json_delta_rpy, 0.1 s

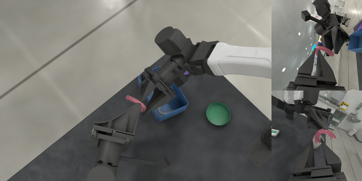R 337 -3 984, -8 95 -30, 81 24 53, 26. L 335 11 1024, 62 -75 21, 13 -16 -98, 10. Camera 155 159 1752, 28 -22 -93, -61 -79 0

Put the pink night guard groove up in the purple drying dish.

{"right": {"position": {"x": 0.6, "y": 0.1, "z": 0.6}, "rotation": {"roll": 0.0, "pitch": 0.2, "yaw": -0.1}, "grip": 0.03}, "left": {"position": {"x": -1.3, "y": -0.5, "z": -0.8}, "rotation": {"roll": 0.1, "pitch": 0.1, "yaw": -0.4}, "grip": 0.00}}
